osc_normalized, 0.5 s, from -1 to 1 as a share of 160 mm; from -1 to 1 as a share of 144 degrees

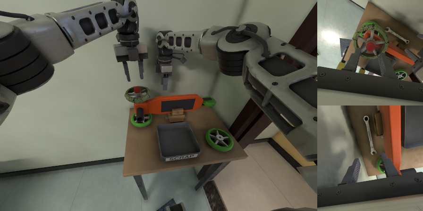R 608 -144 188, -1 0 -100, -100 6 1, 50. L 550 -2 275, 0 0 -100, 20 -98 0, 44. Base. Head -11 40. Camera 123 -17 468, 75 -15 -64, -20 -98 0

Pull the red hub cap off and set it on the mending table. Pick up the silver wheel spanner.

[0.013, -0.148, -0.602, -0.001, -0.003, -0.004, 0.33, -0.001, -0.001, -0.049, 0.000, 0.000, 0.000, 0.20, 0.000, 0.000, 0.000, 0.000, 0.000]
